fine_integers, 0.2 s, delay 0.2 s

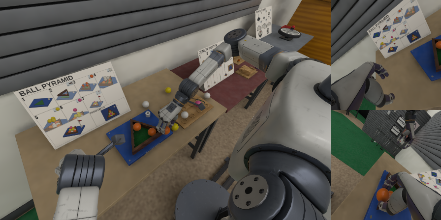R 414 -12 87, 3 17 -99, 20 97 17, 35, tips 15 21 125, 24 71 125, 6 72 125, -10 42 57, -22 41 52. L 470 340 193, 0 0 -100, -100 0 0, 50, tips 15 -14 124, 23 -79 125, 6 -79 125, -10 -40 66, -21 -39 60. Base. Camera 189 355 691, 37 -56 -74, -80 -60 6
41403,-1175,8709,3109,31025,2625,3534,1523,2092,12451,2360,7093,12532,612,7160,12543,-984,4202,5672,-2151,4061,5157,47016,33994,19313,-22159,22259,-45,4965,1524,-1422,12415,2345,-7877,12534,629,-7897,12491,-984,-4020,6641,-2150,-3909,5990,0,0,0

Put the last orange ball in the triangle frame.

47625,7420,10159,3018,30607,4535,2059,1613,3282,12245,2274,6474,12417,611,6634,12327,-990,4229,5606,-2158,4176,5044,47008,34009,19290,-22163,22266,-67,5003,1562,-1345,12434,2282,-7929,12553,575,-7902,12481,-977,-3961,6596,-2129,-3910,5999,1,-7,2
